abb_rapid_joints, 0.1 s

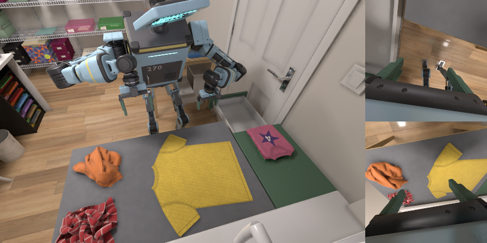R joints 124 50 -79 123 -98 95 -109, 486 -204 1017, 35 1 -94, -1 100 1, 110. L joints 70 47 -51 131 66 -109 69, 374 216 832, 0 0 -100, 0 -100 0, 110. Torso joints 388. Base. Camera 1102 -194 1553, -65 22 -73, 32 95 0
T_ROB_R: MoveAbsJ [123.8,49.6,-78.6,122.6,-98.3,94.6,-108.8], vmax, fine, tool0;
T_ROB_R: g_MoveTo 110.0;
T_ROB_L: MoveAbsJ [70.2,47.4,-51.0,131.5,66.3,-109.3,69.1], vmax, fine, tool0;
T_ROB_L: g_MoveTo 110.0;
Set_torso [387.5];
Set_base [0.0,0.0,0.0];

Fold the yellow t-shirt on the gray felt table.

T_ROB_R: MoveAbsJ [123.9,49.4,-78.6,122.7,-98.2,94.8,-108.5], vmax, fine, tool0;
T_ROB_L: MoveAbsJ [70.1,47.7,-50.8,131.7,66.3,-109.1,69.0], vmax, fine, tool0;
Set_base [6.5,-12.0,-3.3];
